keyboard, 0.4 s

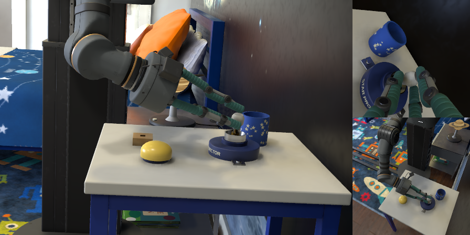R 125 234 973, 91 38 18, 34 -92 21, 26. Camera 308, 2 24 97, 100 -7 0

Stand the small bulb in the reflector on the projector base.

> f3 s2 k1 e1 j1 x6
